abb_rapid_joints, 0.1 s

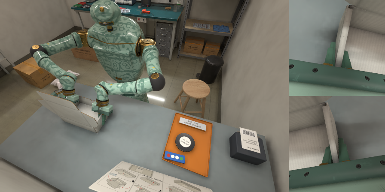R joints 111 32 -108 110 82 -84 111, 589 -123 824, 51 -1 -86, 0 -100 2, 10. L joints 105 32 -100 108 83 -89 109, 588 117 822, 48 0 -88, -1 -100 -1, 9. Torso joints 187. Base. Camera 886 516 1534, -61 -24 -75, -34 94 -3
T_ROB_R: MoveAbsJ [110.8,32.2,-107.6,109.9,81.7,-84.2,110.8], vmax, fine, tool0;
T_ROB_R: g_MoveTo 9.8;
T_ROB_L: MoveAbsJ [105.1,32.4,-100.4,108.5,83.3,-89.2,108.7], vmax, fine, tool0;
T_ROB_L: g_MoveTo 9.1;
Set_torso [187.3];
Set_base [0.0,0.0,0.0];

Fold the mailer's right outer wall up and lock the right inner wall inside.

T_ROB_R: MoveAbsJ [109.3,31.7,-108.5,108.4,79.9,-83.7,110.5], vmax, fine, tool0;
T_ROB_R: g_MoveTo 7.2;
T_ROB_L: MoveAbsJ [104.4,32.3,-100.9,108.5,81.3,-89.1,109.3], vmax, fine, tool0;
T_ROB_L: g_MoveTo 4.8;
Set_torso [185.6];
